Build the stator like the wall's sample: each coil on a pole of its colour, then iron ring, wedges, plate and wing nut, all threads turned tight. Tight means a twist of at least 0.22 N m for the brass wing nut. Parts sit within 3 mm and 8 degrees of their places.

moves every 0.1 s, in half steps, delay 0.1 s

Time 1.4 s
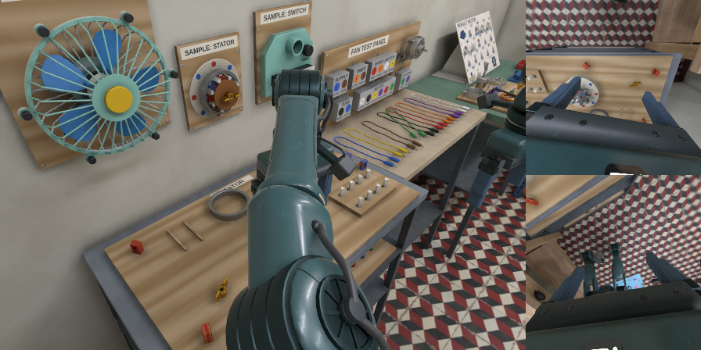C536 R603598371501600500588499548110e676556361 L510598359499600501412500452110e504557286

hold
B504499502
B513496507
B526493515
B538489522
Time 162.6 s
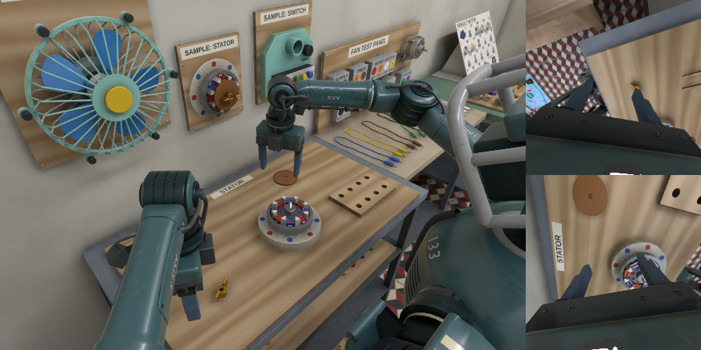C536 R511629441501600500593499462089e584581432 L467623337499600500480499598070e473582264

R523520610500492500500
R519540593502492499500
R514558571503494500500
R508570545
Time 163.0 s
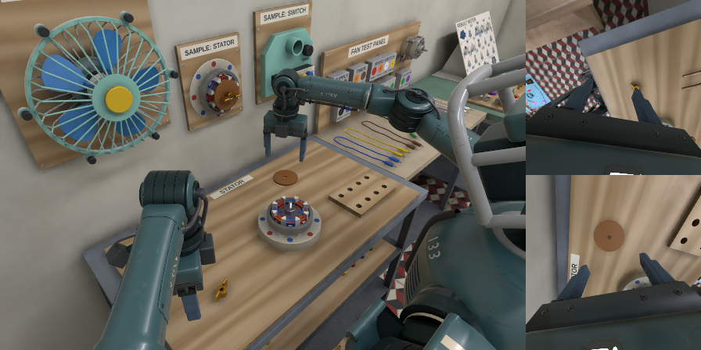C536 R516639463501600500595499467090e584588434 L467623337499600500480499598070e473582264

R507574525500498500500
R503556510
R500534503
R499514498
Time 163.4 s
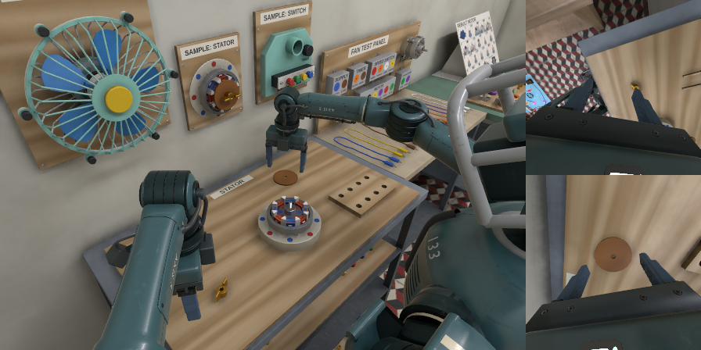C536 R516649465502600500595498468090e584595435 L467623338499600500480499598070e473582264

hold
hold
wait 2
R500506500
R500514500
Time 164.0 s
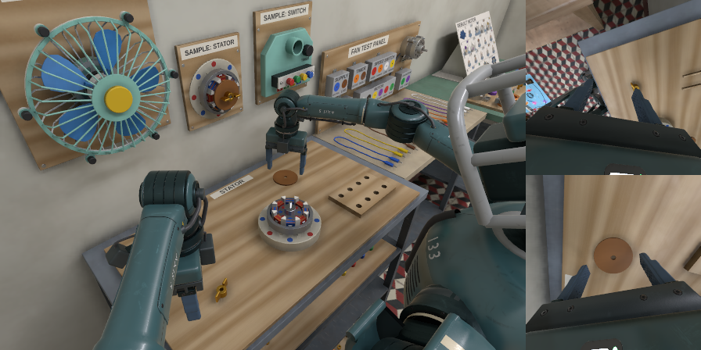C536 R516650465502600500595498468090e584595436 L467623337499600500480499598070e473582264

R500526500
R503532500
R503528500
R500518500
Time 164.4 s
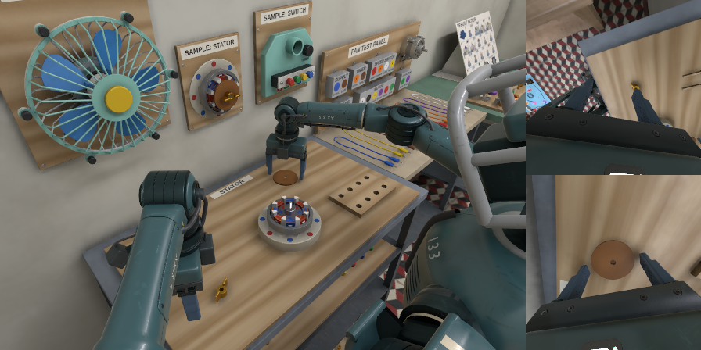C536 R517656465502600500595498468090e585598436 L467623338499600500480499598070e473582264

R500508500
R500502500
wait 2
R500500500500500500460
R500500500500500500460
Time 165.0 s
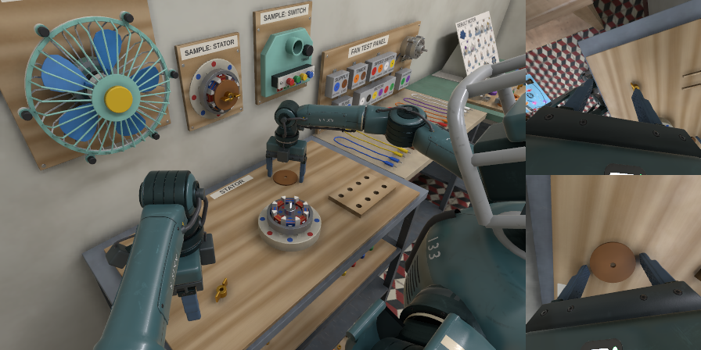C536 R517657464501600500595499468089e585598436 L467623337499600500480499598070e473582264

R500500500500500500460
R500500500500500500460
R500500500500500500490
R500500500500500500490
R500500500500500500490
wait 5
R500492500
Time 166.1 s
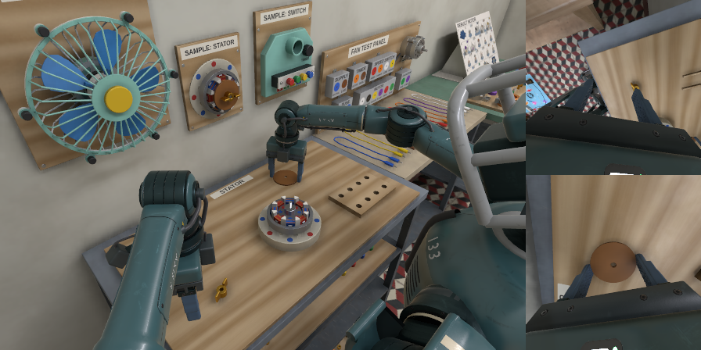C536 R517657464501600500595499468076e585598436 L467623337499600500480499598070e473582264

R500478500
R500458497
R498442491
R498430476500496500500
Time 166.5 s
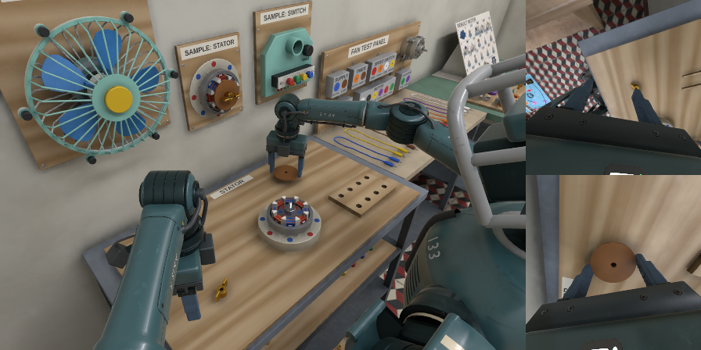C536 R517649464501600500595499468076e585594436 L467623338499600500480499598070e473582264

R497428458500494500500
R498440437500492500500
R499456416500488500500e516460500
R498474406500486500500
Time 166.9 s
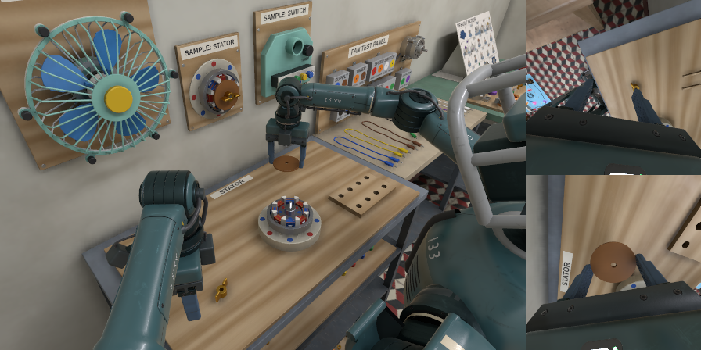C536 R516636450501600501597499475076e589585436 L467623338499600500480499598070e473582264

R499486400499486498500
R498490396499486498500
R498490396497486500500
R499492403498486501500
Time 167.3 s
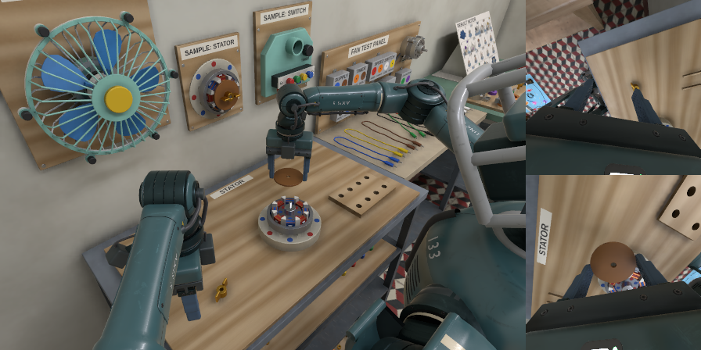C536 R516633428501600501599499486076e589581435 L467623337499600500480499598070e473582264

R499492413500488500500
R499494432500490500500
R498498450500492500500
R500504472
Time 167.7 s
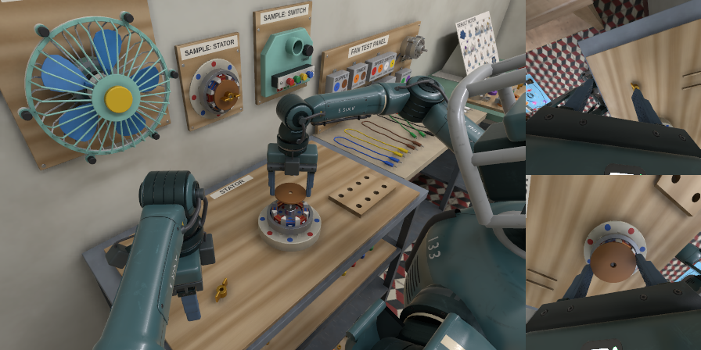C536 R515632411501600502600499494076e587579432 L467623337499600500480499598070e473582264

R501508489
R500508497497500500500
hold
R498500501500500500500
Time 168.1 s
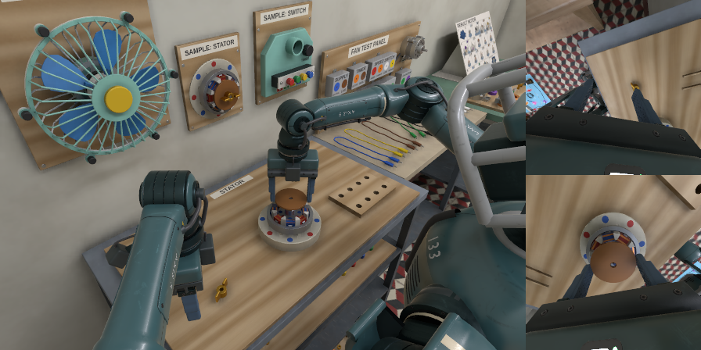C536 R515633411501600500600499494076e586580432 L467623338499600500480499598070e473582264

hold
hold
R500502500
R500508500
R500514500
